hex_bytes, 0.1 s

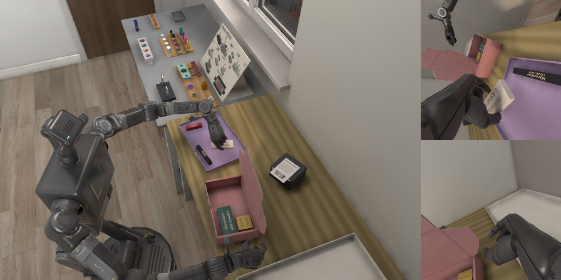R 148 1219 517, 27 55 79, 95 0 -32, 14, tips 15 26 124, 15 67 125, 7 43 74, -10 40 66, -22 39 59. L 30 1321 1098, 47 88 1, -1 -1 100, 29, tips 15 -16 124, 15 -76 125, 7 -45 63, -10 -42 56, -22 -42 51. Base. Camera 2304, -2 76 65, 100 2 0

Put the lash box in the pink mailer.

800800800800800800DA98008008008008008008008008008008008008008008008536FF7727F68057E0D9D800800800800800800800800800800800800800800800800800800
